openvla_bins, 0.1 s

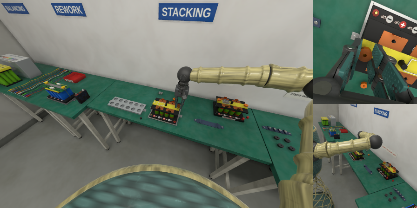R 160 2 738, 0 71 70, -96 -19 20, 22. Camera 644, 0 -71 -70

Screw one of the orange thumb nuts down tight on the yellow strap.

128 129 129 128 128 128 38
